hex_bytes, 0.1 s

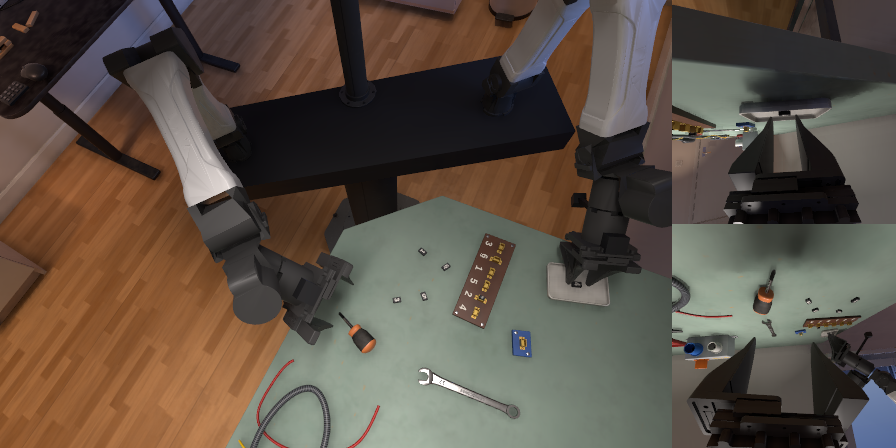R -96 623 131, 69 68 -26, 48 -16 86, 75. L 332 715 179, -11 65 -75, 99 1 -14, 30. Camera 738, -14 90 40, 99 16 0

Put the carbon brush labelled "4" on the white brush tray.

8008008008008008000187857E576E8047D280743E
